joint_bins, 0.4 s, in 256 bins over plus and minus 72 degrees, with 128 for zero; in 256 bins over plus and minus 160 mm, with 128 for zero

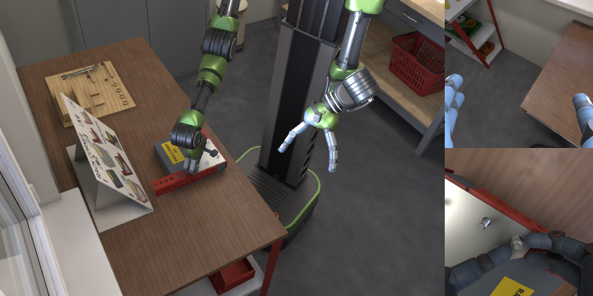R joints -21 36 38 3 -114 4, 553 -35 63, 1 1 -100, 96 29 1, 14, tips 0 -16 129, 12 16 131, -12 14 130. L joints 28 3 134 49 -108 80, 512 338 368, 62 16 -77, 12 -99 -11, 126, tips 0 75 145, 12 -74 147, -12 -74 147. Torso joints 773. Base. Camera 1267 600 1229, -54 -39 -74, -63 78 4

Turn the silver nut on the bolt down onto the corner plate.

119 116 149 84 144 53 30 128 128 128 128 128 128 128 128 128 128 128 128 128 128 128 255 128 128 128 128 128 128 128 128 128 128 128 128 128
